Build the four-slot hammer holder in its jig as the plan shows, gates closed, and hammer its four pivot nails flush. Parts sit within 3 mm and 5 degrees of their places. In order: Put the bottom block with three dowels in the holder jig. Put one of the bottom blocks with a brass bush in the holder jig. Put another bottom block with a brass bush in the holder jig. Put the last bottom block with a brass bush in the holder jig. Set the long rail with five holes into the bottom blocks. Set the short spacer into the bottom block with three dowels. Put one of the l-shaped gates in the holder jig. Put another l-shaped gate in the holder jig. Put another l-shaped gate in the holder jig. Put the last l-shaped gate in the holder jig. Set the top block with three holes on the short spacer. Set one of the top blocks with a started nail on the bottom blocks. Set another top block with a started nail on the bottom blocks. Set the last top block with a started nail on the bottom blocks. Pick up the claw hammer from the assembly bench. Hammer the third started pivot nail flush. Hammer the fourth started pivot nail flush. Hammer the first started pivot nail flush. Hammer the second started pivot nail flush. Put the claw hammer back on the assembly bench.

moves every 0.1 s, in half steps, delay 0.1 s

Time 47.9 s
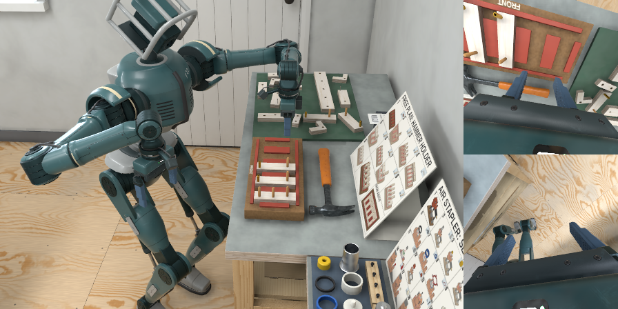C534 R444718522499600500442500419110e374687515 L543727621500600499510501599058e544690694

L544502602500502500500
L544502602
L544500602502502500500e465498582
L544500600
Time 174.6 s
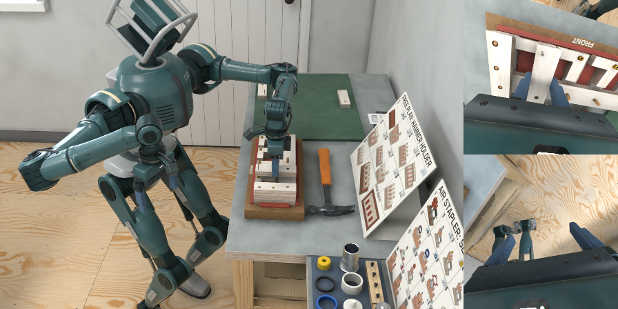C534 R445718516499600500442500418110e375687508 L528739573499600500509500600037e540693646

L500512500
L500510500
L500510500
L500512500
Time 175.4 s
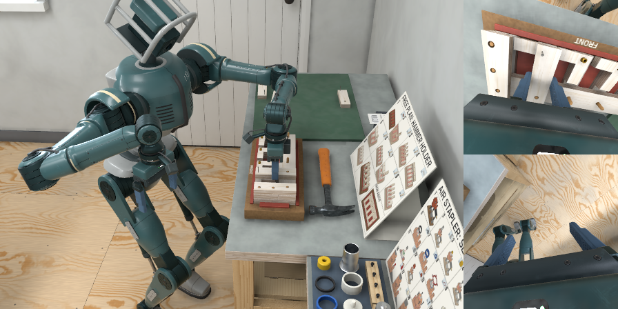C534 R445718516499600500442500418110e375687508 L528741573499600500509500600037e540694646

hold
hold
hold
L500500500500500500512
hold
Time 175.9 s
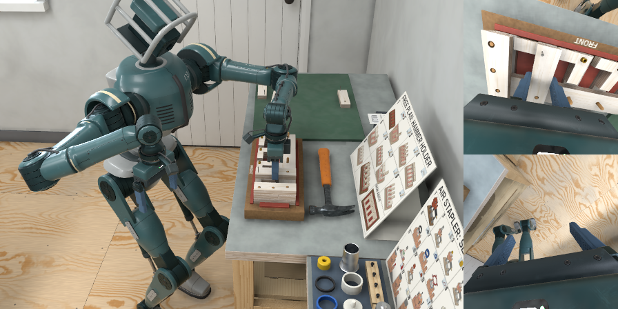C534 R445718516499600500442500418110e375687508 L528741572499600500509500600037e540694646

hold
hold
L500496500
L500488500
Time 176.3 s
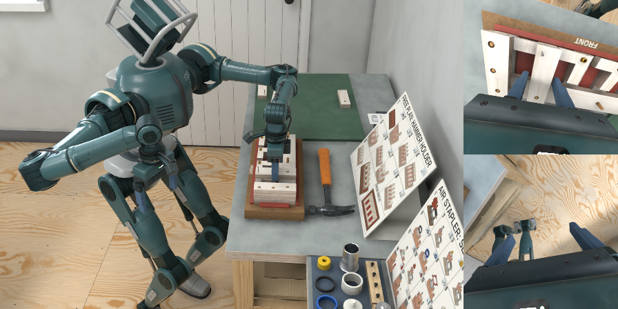C534 R445718516499600500442500418110e375687508 L528741572499600500509500600049e540694646

L500472500
L500448500
L503432512500496500500
L508430542500488500500
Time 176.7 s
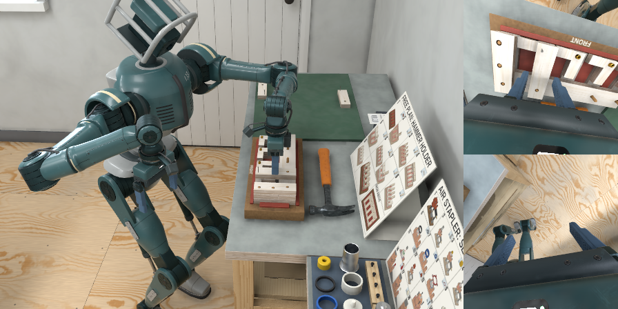C534 R445718516499600500442500418110e375687508 L528733573499600500508500600049e540691646

L516442573500480500500e518456571
L519462595500472500500e519458593
L520480605500468500509e516478601
L522492611502466500500e512500607
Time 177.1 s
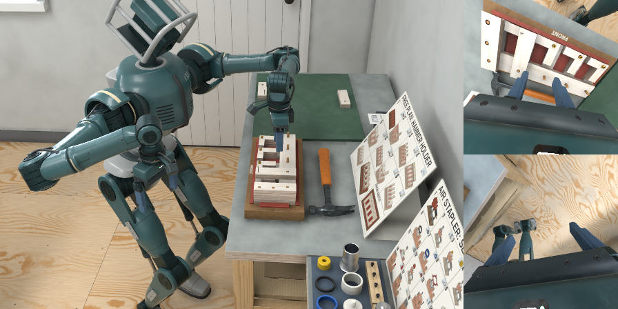C534 R445718516499600500442500418110e375687508 L532723589500600499492501600049e543683658

L522496613502466500500e506508608
L520502613502468502500e498510612
L520502613500468502500e488510611
L518502613500466500500e478510613
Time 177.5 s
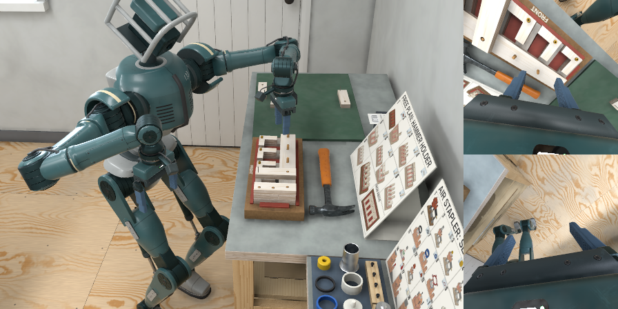C534 R445718516499600500442500418110e375687508 L536722612500600500469500595058e544684681

L516502613502466500500e470510610
L514500613502468500500e462510604
L512500611502468500500e454514605
L508500614500468500500e444516601
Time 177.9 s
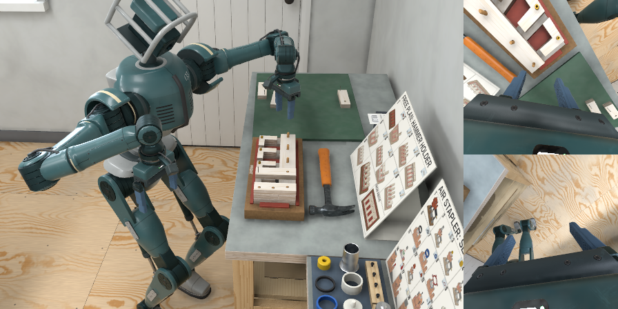C534 R445718516499600500442500418110e375687508 L540722636500600499447501585058e539686705

L504500614502468500500e435516600
L502500614502468502500
L502500614502468502500
L500500614502470500500
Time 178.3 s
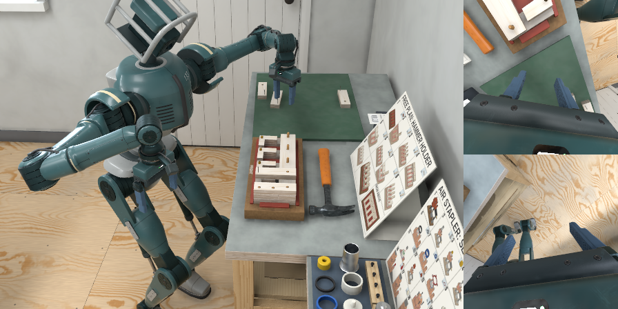C534 R445718516499600500442500418110e375687508 L541722660500600500428500570058e525690726

L496500612500470500500
L494500614500470500500
L494502612502470500500
L494504612502470500500
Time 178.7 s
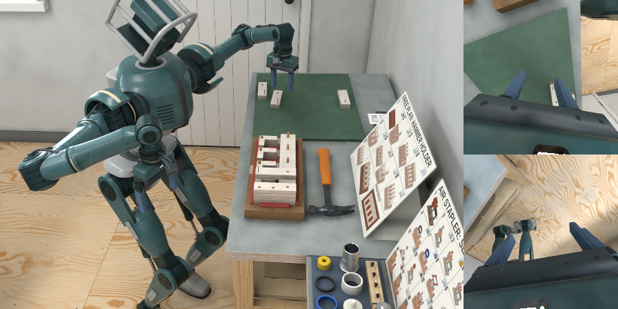C534 R445718516499600500442500418110e375687508 L541722684500600499415501552058e506694742

Re500502500 L492508611500470502500e402492536
L492516611500470502500e394468530
L492528607502472500500e397450520
L495548594502476500500e410452511
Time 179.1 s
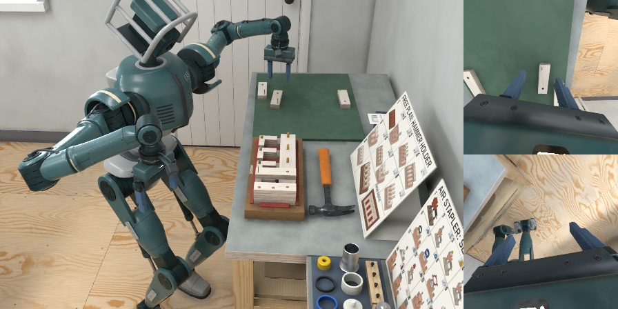C534 R445718516499600500442500418110e375687508 L539725707499600499405500532058e485693750

L496562574502480500500
L499570548502486500500
L499564524
L499546510500498498500
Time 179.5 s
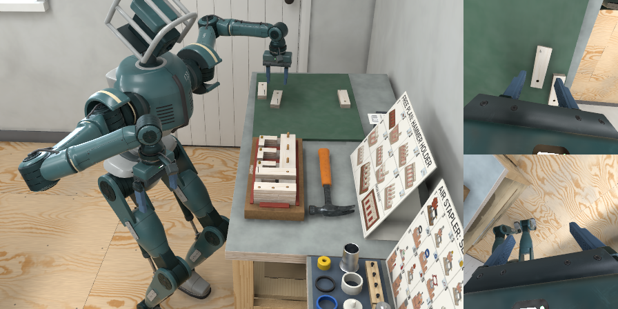C534 R445718516499600500442500418110e375687508 L539738721499600500402499519058e471686752

L498526502
hold
hold
L502500500
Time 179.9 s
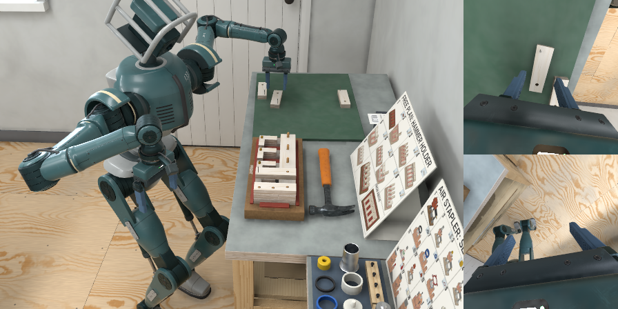C534 R445718516499600500442500418110e375687508 L538743722500600500402500519058e470686752

hold
L500504500
L500510498
L500522496498498502500
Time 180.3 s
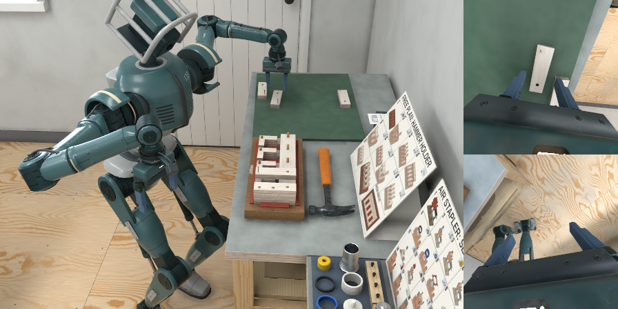C534 R445718516499600500442500418110e375687508 L539743722500600500402500519058e470686752

L500538496
L500548498498498500500e506510500
L500548498e506510500
L502540498e506504500
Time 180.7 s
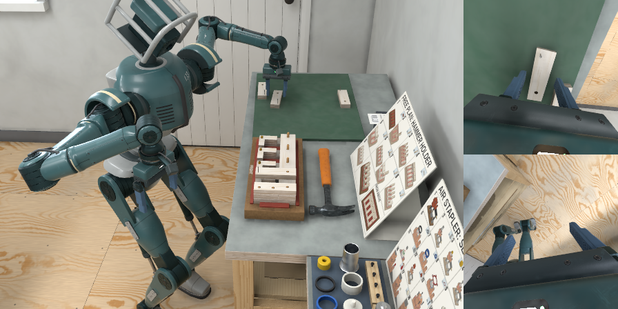C534 R445718516499600500442500418110e375687508 L539751721499600499402500518058e471687752

L500530500e504502500
L500518500
L500508500
hold
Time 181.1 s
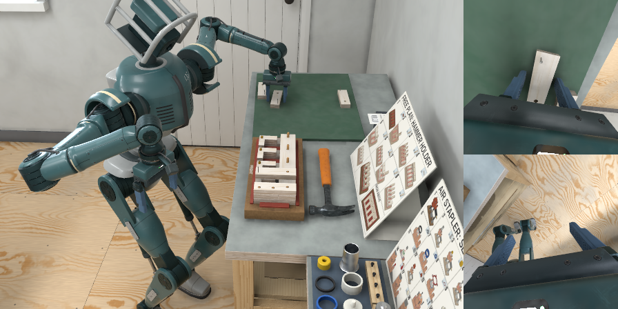C534 R445718516499600500442500418110e375687508 L539757721500600499402500517058e472688752

hold
L500500500500500500470
hold
hold
hold
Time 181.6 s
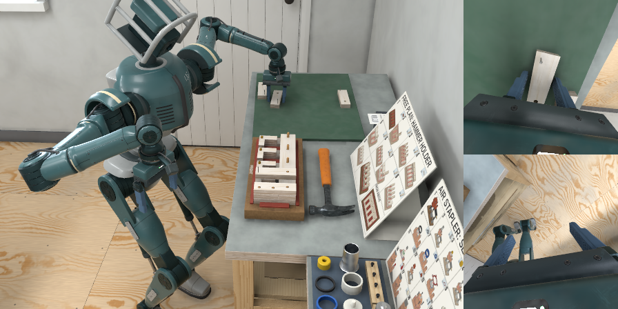C534 R445718516499600500442500418110e375687508 L539757721500600499402500517046e472688752

hold
hold
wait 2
L500490500
L500476500
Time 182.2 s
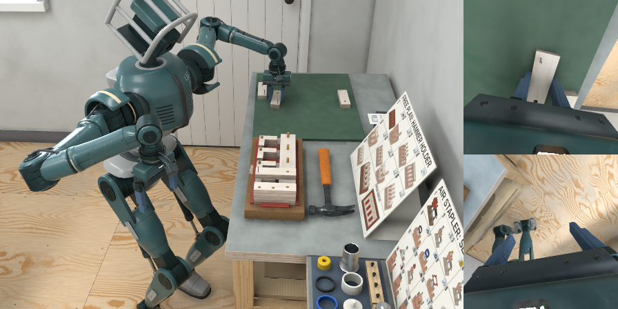C534 R445718516499600500442500418110e375687508 L539757721500600499402500517037e472688752

L500452500
L500430500
L500410496e498500500
L499400488500504500500
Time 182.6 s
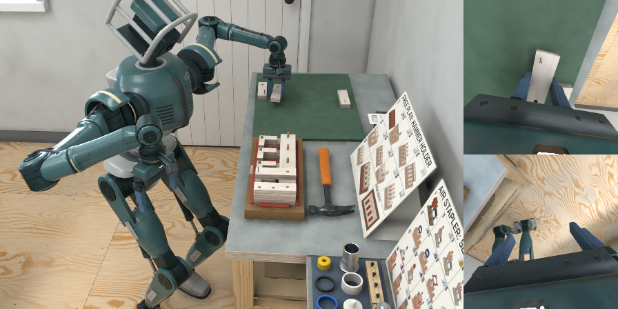C534 R445718516499600500442500418110e375687508 L539748721500600499402500518037e471687752

L502400464500512500500
L505414440500520500500e544486496
L507436413500526500500e565476488
L508458397500532502500e575474486
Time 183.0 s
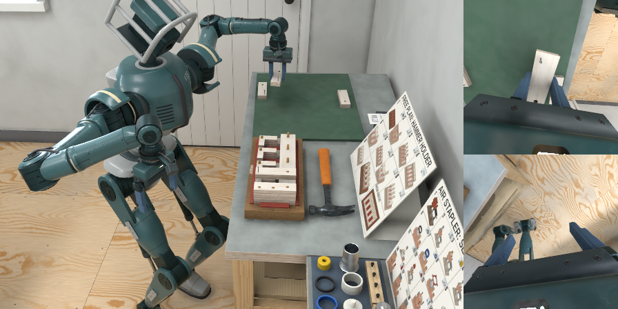C534 R445718516499600500442500418110e375687508 L539727714500600499403501525037e475686751

L508478389500536500500e589490479
L510490387500536500500e599510474
L508496385500536500500e610526464
L507500383498536500500
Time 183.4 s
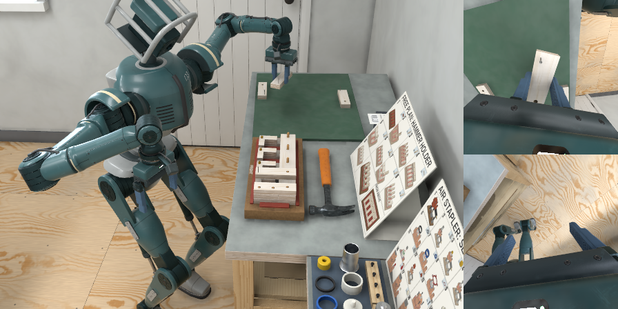C534 R445718516499600500442500418110e375687508 L541721692500600500412500548037e493684747

L505500384498536500500
L502500386500536500500
L498500386500536500500e609544408
L496500384500538500500e596534398
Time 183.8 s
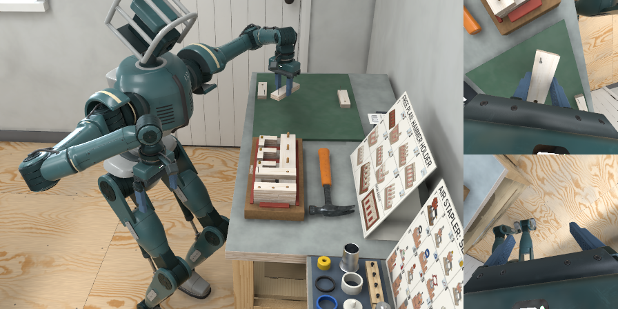C534 R445718516499600500442500418110e375687508 L541721667499600500428499570037e519693733

L492500384500538500500e580512399
L488500385500538500500e567492400
L484498387498538498500e553474405
Re500502500 L482500389498538498500e543466405
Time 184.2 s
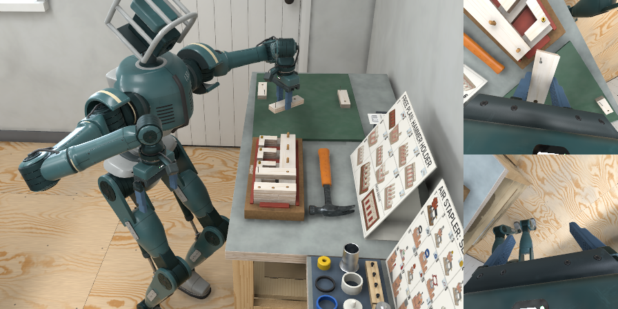C534 R445718516499600500442500418110e375687508 L539721643499600501450499587037e536696711

L480500387500540500500e535458402
L476500387500540500500e525448402
L474502389498538500500e515452403
L474508391498538500500e510478399
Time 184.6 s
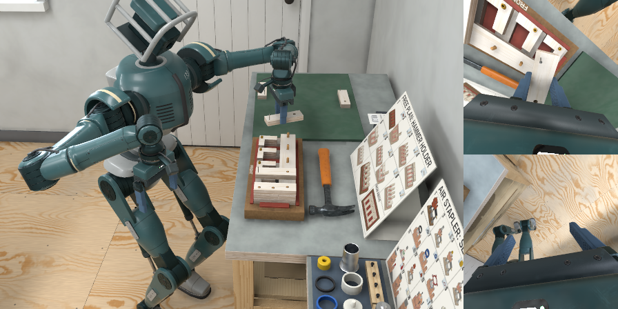C534 R445718516499600500442500418110e375688508 L534721617500600501480499598037e544685684

L476518391498538502500e506498395
L476530399500534502500e501510404
L484548429500524500500e498520436
L492558458498514500500e498524466
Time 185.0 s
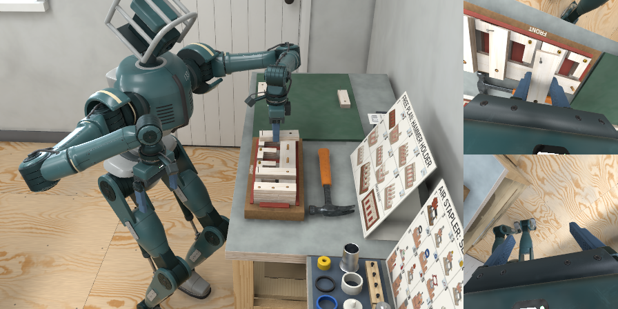C534 R445718516499600500442500418110e375687508 L529725597499600502504498600037e545685668

Re500500500 L497550486
L500532496
L500516500
hold
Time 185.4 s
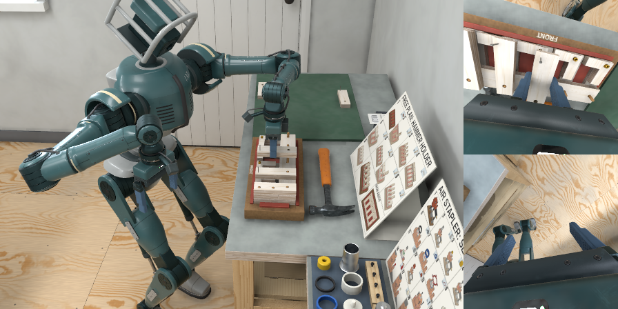C534 R445718516499600500442500418110e375687508 L528735592499600501510499599037e544689663

hold
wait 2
L498502500498498500500
L498506500498496500500
L500510500
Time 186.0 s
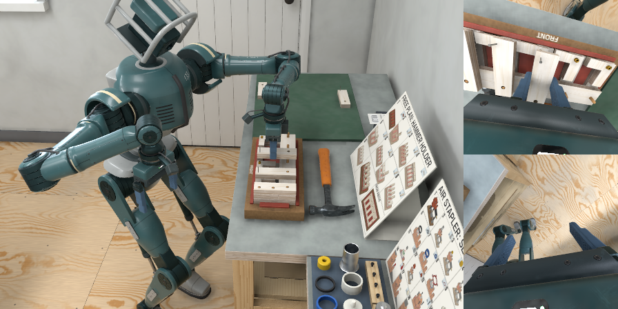C534 R445718516499600500442500418110e375687508 L528736592499600500509500600037e544690664

L500510500
L500512500
L500512502
L500512502
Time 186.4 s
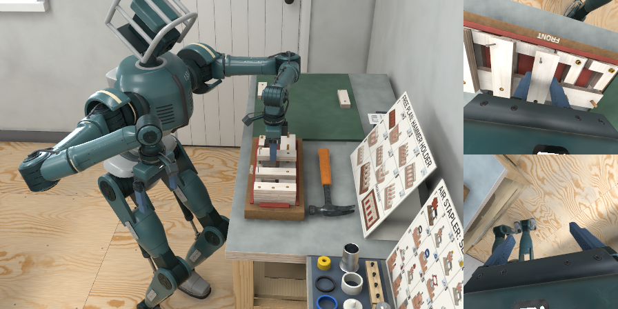C534 R445718516499600500442500418110e375687508 L528738592499600500508500600037e545691664

L500510500
L500512500
L500512500
L500512500
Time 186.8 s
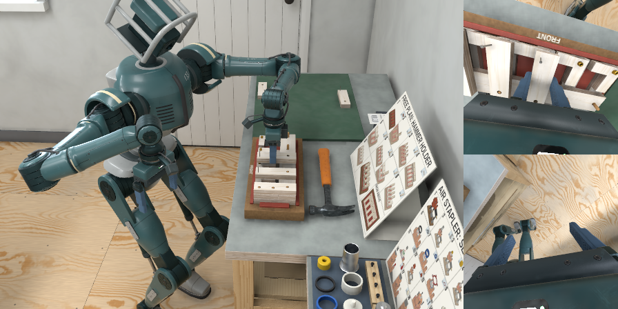C534 R445718516499600500442500418110e375687508 L528740592499600500508500600037e545692664

L500510500
L500510500
L500514500
L500500500
hold
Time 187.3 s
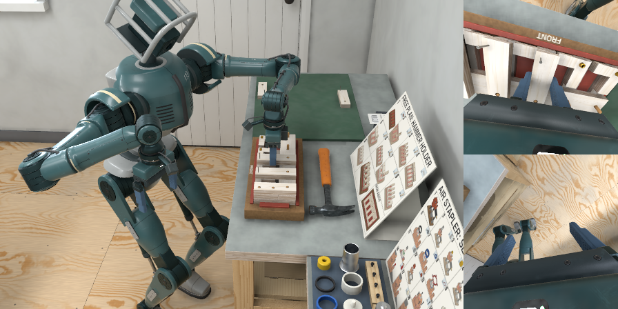C534 R445718516499600500442500418110e375687508 L528742592499600500508500600037e545693664

hold
hold
hold
hold
L500500500500500500512
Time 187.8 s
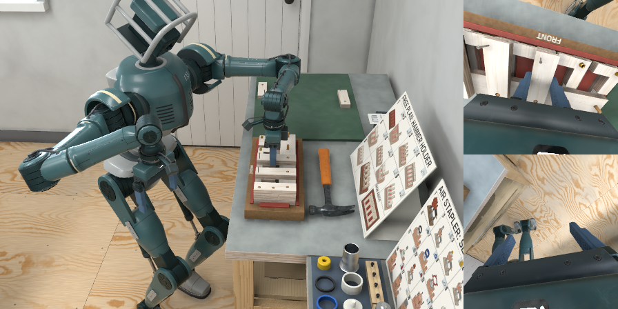C534 R445718516499600500442500418110e375687508 L528742592499600500508500600037e545693664

hold
hold
hold
L500498500
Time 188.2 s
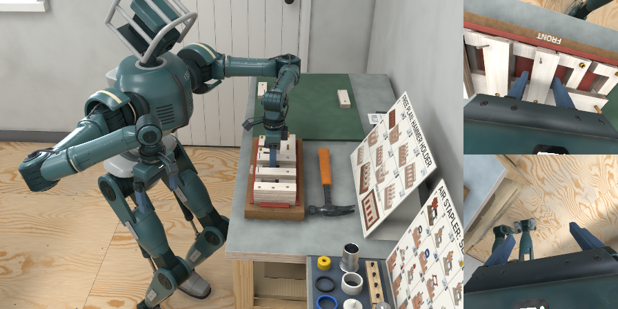C534 R445718516499600500442500418110e375687508 L528742592499600500508500600049e545693664

L500490500
L500476500
L500454500
L502434506
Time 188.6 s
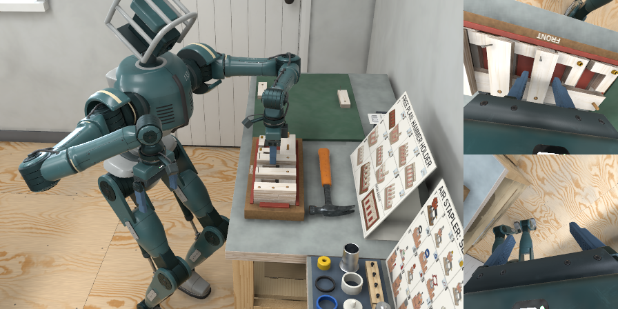C534 R445718516499600500442500418110e375687508 L528738592499600500508500600049e545692664

L518428527500490500500
L535434556500480500500
L549456579502472500500
L555476593502468500509e497490592
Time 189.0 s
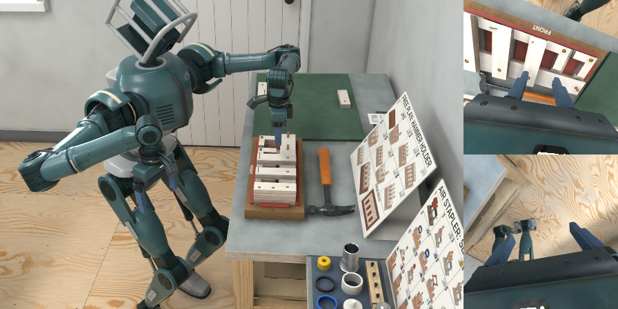C534 R445718516499600500442500418110e375687508 L534723602499600500496500600049e545686674

L560490597500466500500e491498597
L560494599500466500500e485504597
L560498599502466500500e481508589
L560500597502466500500e477508583
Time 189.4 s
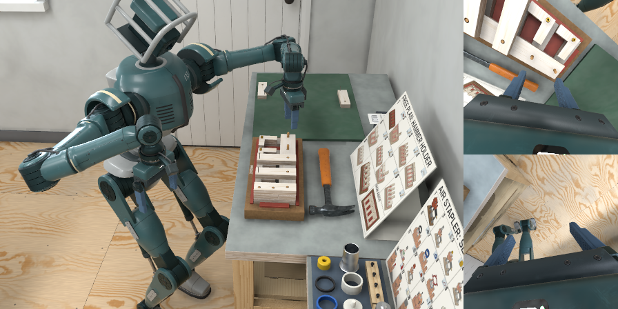C534 R445718516499600500442500418110e375687508 L545722620499600500474500597058e543686690

L560500597500466500500e472508580
L560500597500466500500e470510574
L560500599502466500500e470506564
L560502599502466500500
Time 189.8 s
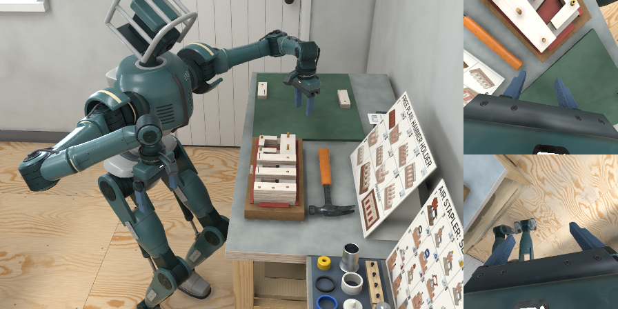C534 R445718516499600500442500418110e375687508 L560722643499600500448500585058e536688711

L560500597500466500500
L560500597500466500500
L560500597502466498500
L558500597502466498500
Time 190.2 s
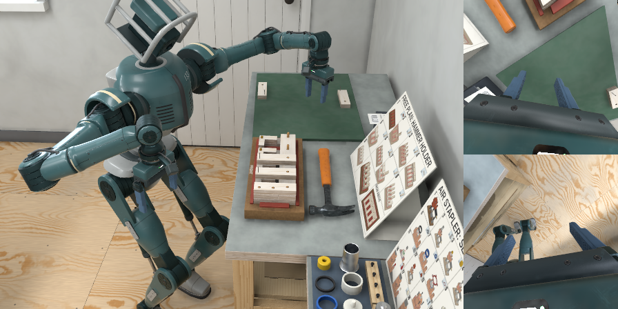C534 R445718516499600500442500418110e375687508 L571722661499600500430499572058e531689719

L560498597500466500500
L560498597500466500500
L560500597502466500500
L560500597502466500500
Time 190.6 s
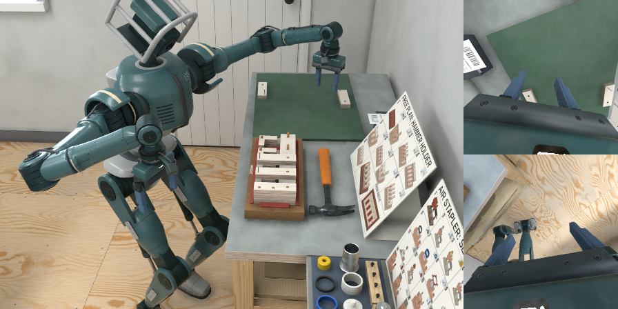C534 R445718516499600500442500418110e375687508 L584722682499600500415499552058e528690724

L559502595500466498500
L559504595500466498500e507490490
L559512593502466498500
L559522589502468498500
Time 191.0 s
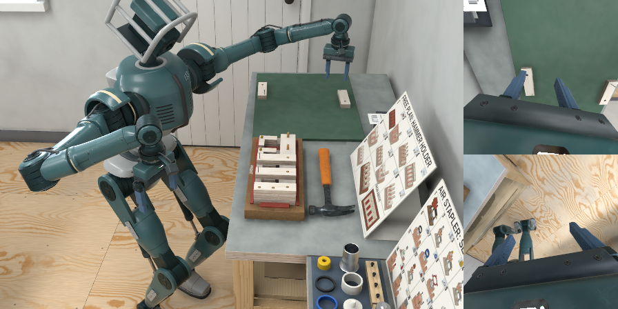C534 R445718516499600500442500418110e375687508 L597722703499600499404499529058e528690723

L553546581502470500500
L546564572500474500500
L533572548502482498500
L519568525502490498500
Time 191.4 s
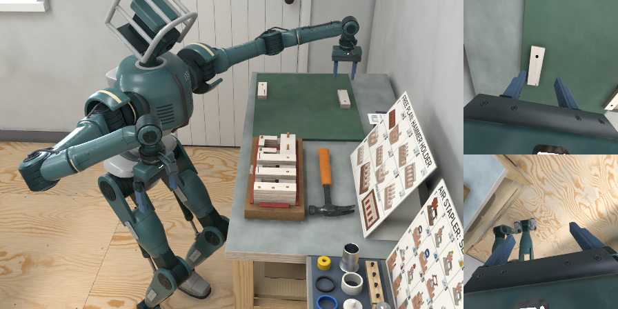C534 R445718516499600500442500418110e375687508 L607733720499600499400499508058e533690716

L510552507
L506534502
L502516500
L500506498
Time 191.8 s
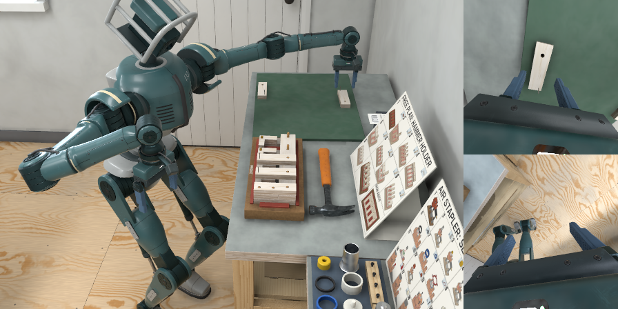C534 R445718516499600500442500418110e375687508 L609743722500600500400500506058e535693714

hold
hold
L502506502
L504518504
